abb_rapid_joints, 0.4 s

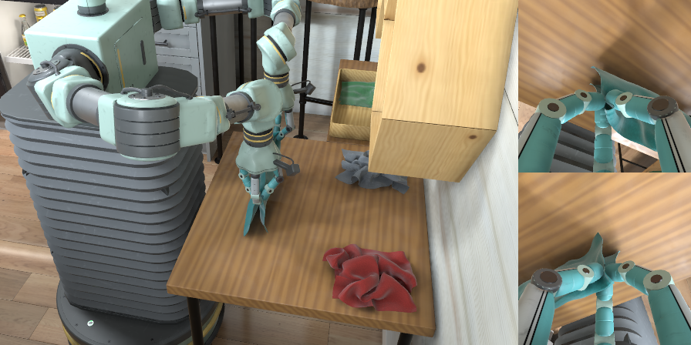R joints 110 40 -116 116 -108 86 15, 447 -192 117, 2 -1 -100, -85 -53 -1, 2, tips 0 -10 144, 7 4 144, -7 4 144. L joints 95 23 -95 110 -121 104 26, 439 56 116, 2 1 -100, 88 -48 1, 1, tips 0 10 145, 6 -5 143, -5 -5 144. Torso joints 262. Base. Camera 622 -1022 846, -16 77 -62, 98 21 0
T_ROB_R: MoveAbsJ [109.9,40.1,-115.9,115.8,-107.8,85.9,14.6], vmax, fine, tool0;
T_ROB_R: g_MoveTo 1.5;
T_ROB_R: Set_thumb [0.0,-10.0,144.5];
T_ROB_R: Set_index [7.1,4.0,143.9];
T_ROB_R: Set_middle [-7.1,3.8,143.6];
T_ROB_L: MoveAbsJ [94.8,22.6,-94.9,110.3,-120.7,104.0,26.3], vmax, fine, tool0;
T_ROB_L: g_MoveTo 0.6;
T_ROB_L: Set_thumb [0.0,10.5,144.9];
T_ROB_L: Set_index [5.6,-4.5,143.5];
T_ROB_L: Set_middle [-5.3,-4.9,143.5];
Set_torso [262.2];
Set_base [0.0,0.0,0.0];

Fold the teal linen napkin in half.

T_ROB_R: MoveAbsJ [112.2,41.0,-115.0,122.4,-111.6,89.7,32.4], vmax, fine, tool0;
T_ROB_R: g_MoveTo 0.0;
T_ROB_R: Set_thumb [0.0,-1.4,140.2];
T_ROB_R: Set_index [-3.6,-2.1,137.6];
T_ROB_R: Set_middle [3.3,-2.1,137.2];
T_ROB_L: MoveAbsJ [98.8,19.4,-97.6,103.9,-119.7,102.5,10.7], vmax, fine, tool0;
T_ROB_L: g_MoveTo 0.2;
T_ROB_L: Set_thumb [0.0,0.7,139.9];
T_ROB_L: Set_index [-3.8,2.2,136.7];
T_ROB_L: Set_middle [4.7,3.1,136.5];
